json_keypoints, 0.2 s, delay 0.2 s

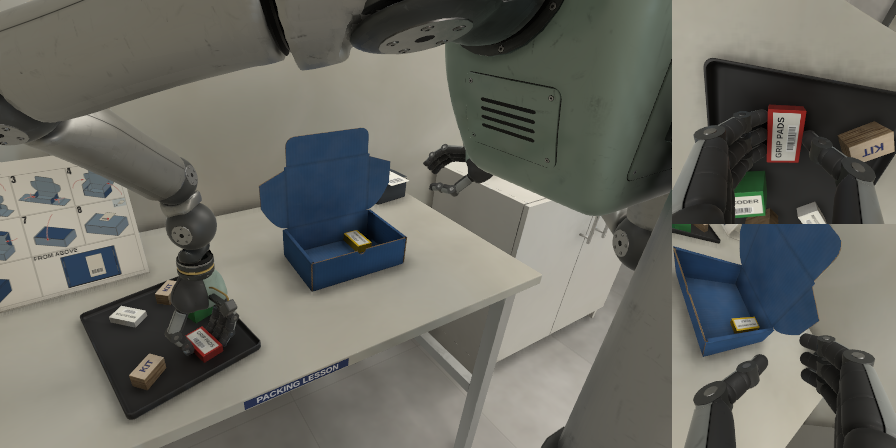R 503 -226 205, 73 50 -47, 67 -40 62, 37, tips 0 -28 145, 23 26 147, 0 26 147, -23 27 146. L 412 375 24, -2 6 -100, -30 95 7, 38, tips 0 29 145, 23 -26 147, 0 -26 147, -23 -26 147. Base. Camera -190 439 577, 76 -43 -48, -48 -88 2
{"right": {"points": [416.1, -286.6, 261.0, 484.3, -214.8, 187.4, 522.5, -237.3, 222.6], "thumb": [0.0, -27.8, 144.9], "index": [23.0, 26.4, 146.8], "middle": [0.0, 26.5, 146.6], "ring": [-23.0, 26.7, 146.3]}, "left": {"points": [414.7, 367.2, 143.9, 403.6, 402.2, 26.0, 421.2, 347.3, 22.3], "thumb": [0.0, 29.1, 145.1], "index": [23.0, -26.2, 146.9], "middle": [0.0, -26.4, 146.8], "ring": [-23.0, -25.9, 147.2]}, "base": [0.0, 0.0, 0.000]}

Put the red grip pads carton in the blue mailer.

{"right": {"points": [416.0, -286.6, 261.0, 484.2, -214.8, 187.5, 522.3, -237.3, 222.7], "thumb": [0.0, -28.0, 144.9], "index": [23.0, 26.9, 146.8], "middle": [0.0, 26.3, 146.6], "ring": [-23.0, 27.0, 146.4]}, "left": {"points": [414.8, 367.2, 143.9, 406.4, 393.8, 25.5, 418.6, 355.6, 22.9], "thumb": [0.0, 15.2, 141.2], "index": [23.0, -17.8, 144.6], "middle": [0.0, -18.9, 144.4], "ring": [-23.0, -17.6, 144.6]}, "base": [0.2, 0.2, 0.000]}
